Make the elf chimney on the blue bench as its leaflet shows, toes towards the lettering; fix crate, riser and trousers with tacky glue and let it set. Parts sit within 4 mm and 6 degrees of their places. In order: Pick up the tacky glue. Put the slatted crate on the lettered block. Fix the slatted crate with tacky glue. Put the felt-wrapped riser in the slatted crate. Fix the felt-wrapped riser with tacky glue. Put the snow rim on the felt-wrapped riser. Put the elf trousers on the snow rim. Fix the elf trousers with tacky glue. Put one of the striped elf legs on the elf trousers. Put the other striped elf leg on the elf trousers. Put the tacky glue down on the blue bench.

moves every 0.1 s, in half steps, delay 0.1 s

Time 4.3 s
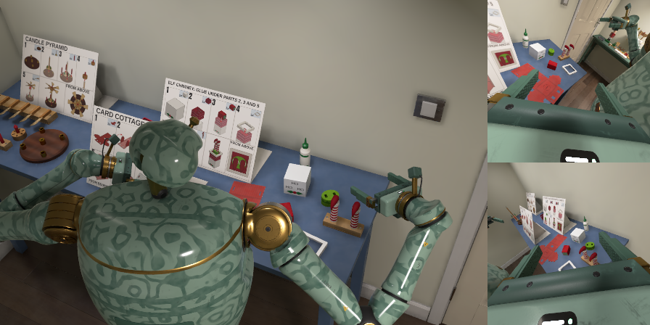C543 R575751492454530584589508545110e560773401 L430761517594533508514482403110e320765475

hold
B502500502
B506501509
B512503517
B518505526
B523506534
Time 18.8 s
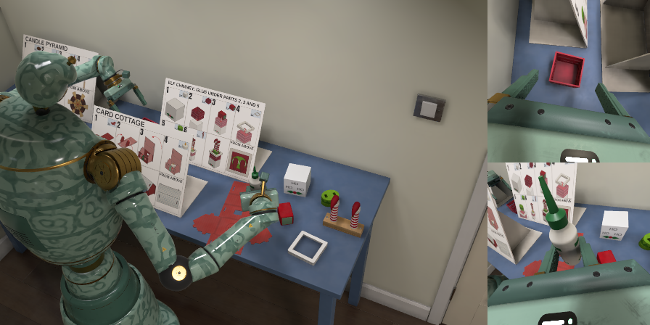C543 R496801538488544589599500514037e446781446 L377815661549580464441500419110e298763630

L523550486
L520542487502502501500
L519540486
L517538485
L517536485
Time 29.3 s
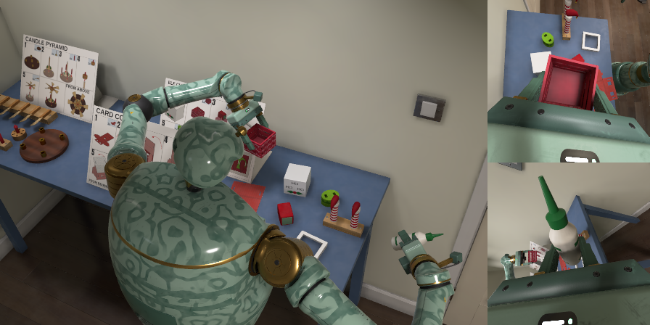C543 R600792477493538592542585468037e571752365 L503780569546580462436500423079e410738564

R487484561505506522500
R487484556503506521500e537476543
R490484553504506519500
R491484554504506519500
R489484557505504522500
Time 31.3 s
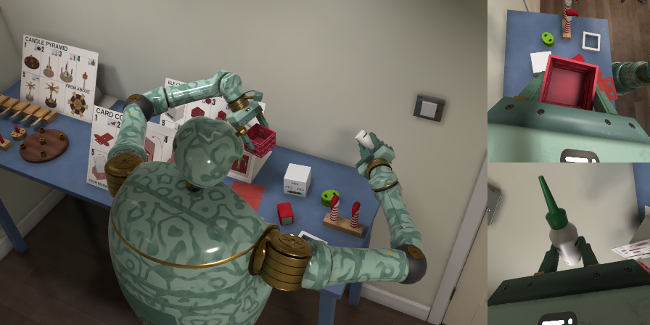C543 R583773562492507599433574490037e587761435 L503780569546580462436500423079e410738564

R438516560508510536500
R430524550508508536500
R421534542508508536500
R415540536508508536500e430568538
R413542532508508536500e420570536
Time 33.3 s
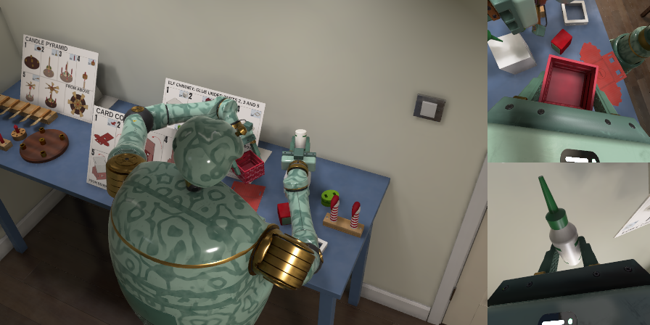C543 R535795590512493599401500512037e531794463 L493806565535580451418500443079e409748563

hold
hold
R501498498500502500500 L501496498
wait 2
L499498497
hold
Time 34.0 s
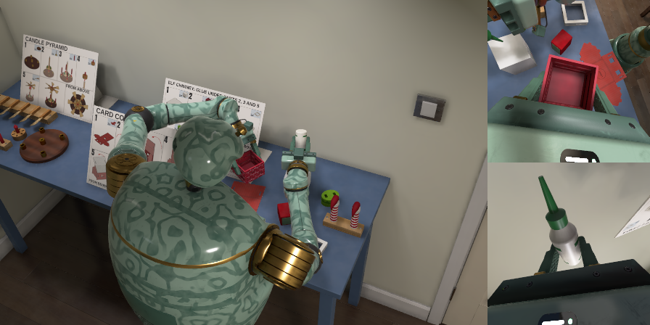C543 R535794590513493599401500513037e531794463 L493806565535580450418500443079e409748563

hold
L494510498500504500500
L489522495500508500500
L491522496500508500500
L495510497
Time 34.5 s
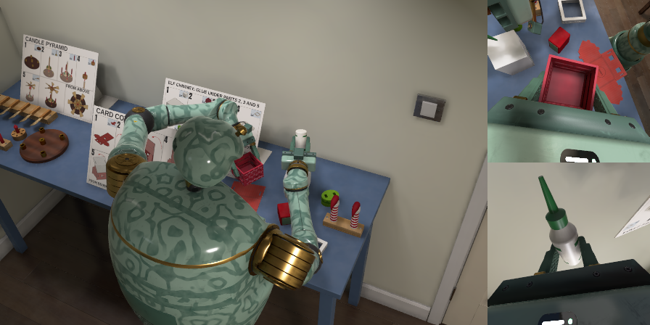C543 R535795590513493599401500513037e531794463 L492809565533580449416500446079e409749563

hold
hold
hold
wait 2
R478506500
R462514504
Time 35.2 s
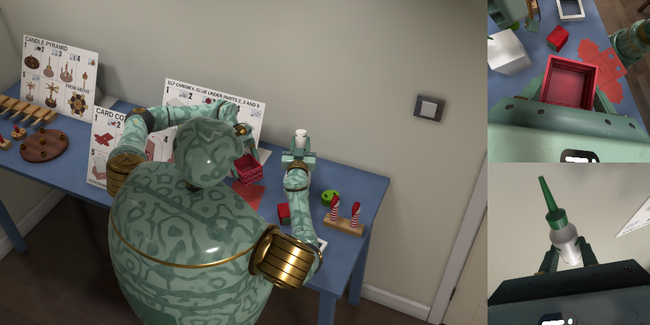C543 R535795590513493599401500513037e531794463 L491809565532580449416500446079e409749562

R463516505
R482514502500500500490
R496512500
R504508498
R511502498
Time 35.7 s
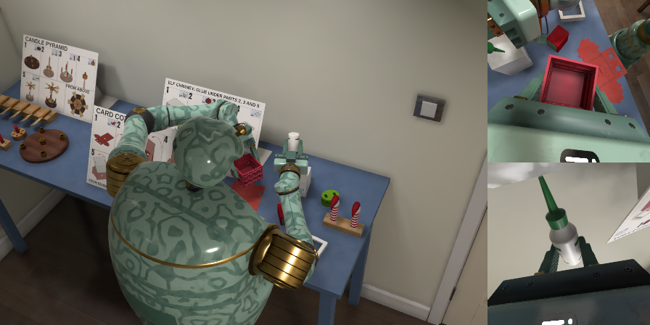C543 R529798591513493599401500513036e528794464 L491809565532580449416500446079e409749562

R514500497
R514498497
R514498497
R514498497
R514498497
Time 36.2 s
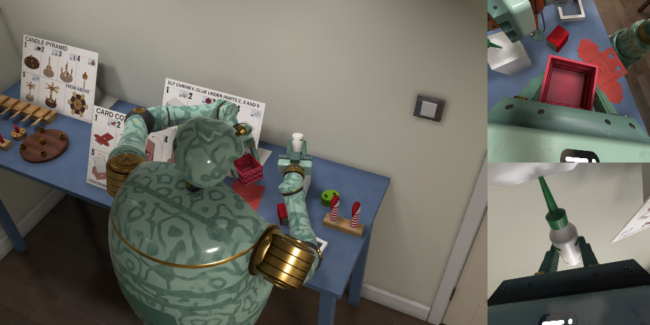C543 R532799590513493599401500513036e531794464 L491809565532580449416500446079e409749562

R516498498
R514500497
R508500498
R503498499500500500504
R500490500
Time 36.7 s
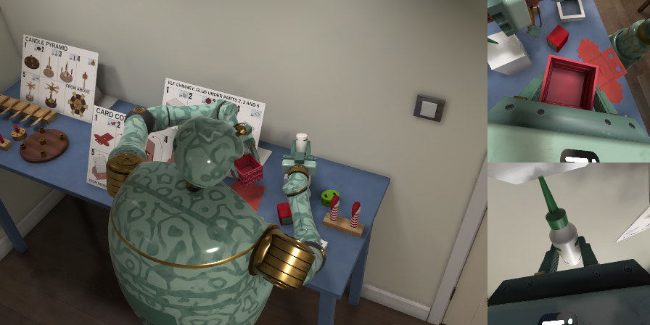C543 R536799590513493599401500513036e533793464 L491809565532580449416500446079e409749562

R498482499
R499474497
R499468497
R499476497
hold
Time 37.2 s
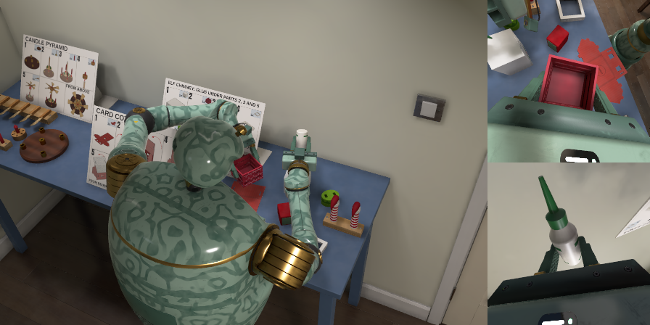C543 R536794590513493599401500513037e531794463 L491809565532580449416500446079e409749562

hold
hold
R503518499
R507534500500500500490
R506532499
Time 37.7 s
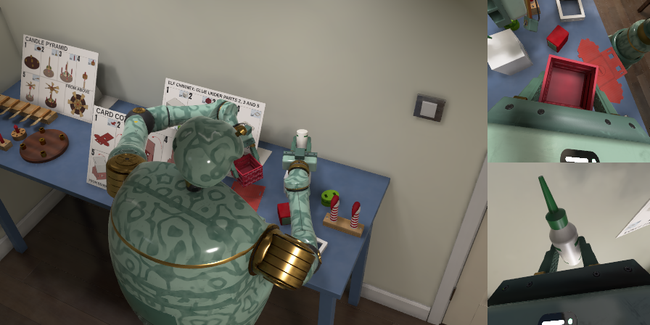C543 R536796590513493599401500513037e530794463 L491809564532580449416500446079e409749562

R503518499
R494508498
R486502500
R482500502
R483498501
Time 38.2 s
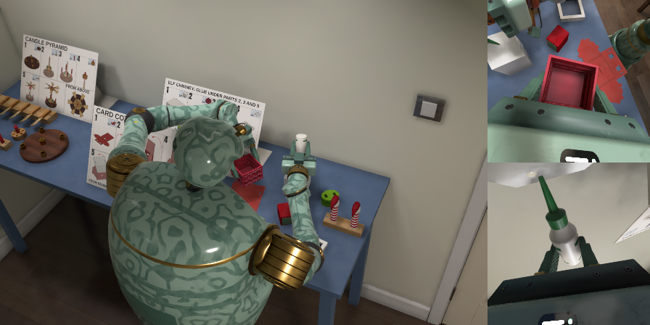C543 R535800590513493599401500513036e532794464 L491809565532580449416500446079e409749562

R483498501
R483498501
R483498501
R484500502
R490500501
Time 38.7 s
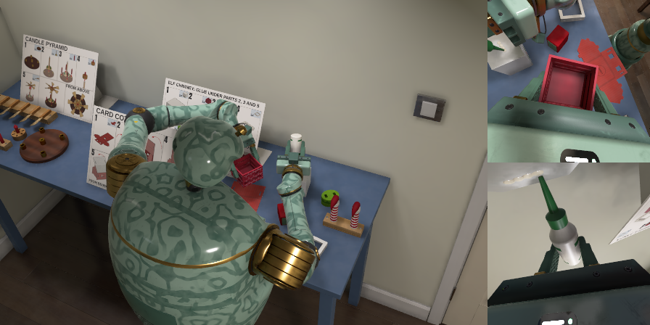C543 R531800590513493599401500513036e529794464 L491809565532580449416500446079e409749562

R496498500500500500504
R498492499
R498482499
R498472499
R501470498e493506496
